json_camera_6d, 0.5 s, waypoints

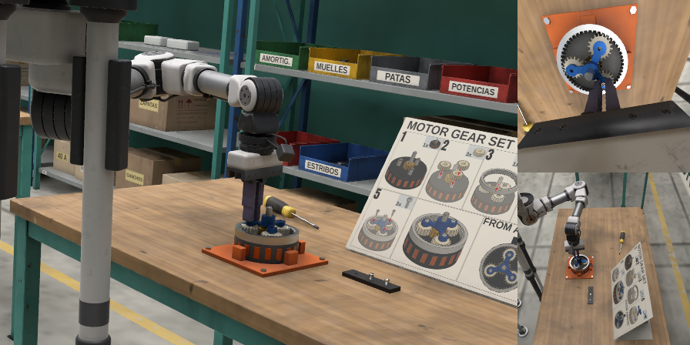R -14 78 1616, -8 98 19, -63 10 -77, 8. Base. Camera 464, 9 -98 -19
{"arm": {"position": [-0.014, 0.078, 1.616], "rotation": [0.772, 0.183, -0.609, -0.631, 0.100, -0.769], "gripper": 0.008}, "base": [0.000, 0.000, 0.000]}

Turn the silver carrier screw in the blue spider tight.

{"arm": {"position": [-0.014, 0.078, 1.616], "rotation": [-0.153, 0.178, -0.972, -0.985, -0.106, 0.135], "gripper": 0.000}, "base": [0.000, 0.000, 0.000]}
